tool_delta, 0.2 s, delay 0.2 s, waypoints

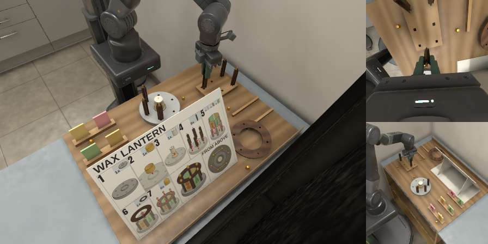R 96 616 652, 1 100 1, 48 0 -88, 15. Base. Camera 760, 1 83 56, 100 -1 0

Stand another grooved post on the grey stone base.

R399458494500499523493 B500500500
